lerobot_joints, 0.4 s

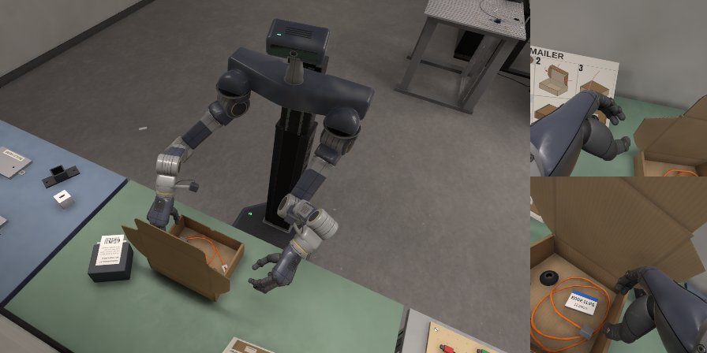R joints 37 53 -49 93 38 -89 24, 570 -186 147, -4 13 -99, 100 7 -3, 58, tips 15 10 124, 24 83 125, 7 83 125, -10 40 66, -21 39 59. L joints -11 51 31 93 14 -92 25, 627 161 260, 26 -72 -64, -94 -34 0, 27, tips 15 -26 124, 24 -68 125, 6 -68 125, -10 -40 66, -22 -39 59. Torso joints 594. Base. Camera 1011 306 1174, -61 -23 -76, -43 90 7
{"right_j1.pos": 36.7, "right_j2.pos": 53.3, "right_j3.pos": -48.5, "right_j4.pos": 93.3, "right_j5.pos": 38.4, "right_j6.pos": -89.1, "right_j7.pos": 24.2, "right_grip.pos": 60, "right_thumb_x.pos": 15.0, "right_thumb_y.pos": 10.0, "right_thumb_z.pos": 124.3, "right_index_x.pos": 23.7, "right_index_y.pos": 83.0, "right_index_z.pos": 125.1, "right_middle_x.pos": 6.6, "right_middle_y.pos": 83.2, "right_middle_z.pos": 125.0, "right_ring_x.pos": -9.8, "right_ring_y.pos": 40.3, "right_ring_z.pos": 65.8, "right_little_x.pos": -20.9, "right_little_y.pos": 38.7, "right_little_z.pos": 59.2, "left_j1.pos": -11.4, "left_j2.pos": 51.2, "left_j3.pos": 30.9, "left_j4.pos": 92.5, "left_j5.pos": 14.2, "left_j6.pos": -92.5, "left_j7.pos": 24.8, "left_grip.pos": 29, "left_thumb_x.pos": 15.0, "left_thumb_y.pos": -25.7, "left_thumb_z.pos": 124.2, "left_index_x.pos": 23.6, "left_index_y.pos": -68.3, "left_index_z.pos": 125.4, "left_middle_x.pos": 6.2, "left_middle_y.pos": -67.9, "left_middle_z.pos": 124.9, "left_ring_x.pos": -9.8, "left_ring_y.pos": -40.2, "left_ring_z.pos": 66.2, "left_little_x.pos": -21.5, "left_little_y.pos": -39.3, "left_little_z.pos": 59.3, "t1.pos": 593.8, "forward.pos": 0.0, "left.pos": 0.0, "turn_left.pos": 0.0}

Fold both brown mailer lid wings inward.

{"right_j1.pos": 44.9, "right_j2.pos": 55.7, "right_j3.pos": -32.4, "right_j4.pos": 88.1, "right_j5.pos": 51.2, "right_j6.pos": -91.0, "right_j7.pos": 27.9, "right_grip.pos": 60, "right_thumb_x.pos": 15.1, "right_thumb_y.pos": 9.7, "right_thumb_z.pos": 124.3, "right_index_x.pos": 23.6, "right_index_y.pos": 83.1, "right_index_z.pos": 125.1, "right_middle_x.pos": 6.5, "right_middle_y.pos": 82.5, "right_middle_z.pos": 125.0, "right_ring_x.pos": -9.9, "right_ring_y.pos": 40.3, "right_ring_z.pos": 65.3, "right_little_x.pos": -21.5, "right_little_y.pos": 38.8, "right_little_z.pos": 58.4, "left_j1.pos": -11.3, "left_j2.pos": 51.3, "left_j3.pos": 30.9, "left_j4.pos": 92.4, "left_j5.pos": 14.1, "left_j6.pos": -92.5, "left_j7.pos": 24.8, "left_grip.pos": 29, "left_thumb_x.pos": 15.1, "left_thumb_y.pos": -25.6, "left_thumb_z.pos": 124.4, "left_index_x.pos": 23.3, "left_index_y.pos": -68.1, "left_index_z.pos": 125.1, "left_middle_x.pos": 6.2, "left_middle_y.pos": -68.0, "left_middle_z.pos": 125.0, "left_ring_x.pos": -9.8, "left_ring_y.pos": -40.2, "left_ring_z.pos": 66.5, "left_little_x.pos": -20.5, "left_little_y.pos": -39.4, "left_little_z.pos": 59.3, "t1.pos": 593.3, "forward.pos": 0.0, "left.pos": 0.0, "turn_left.pos": 0.0}
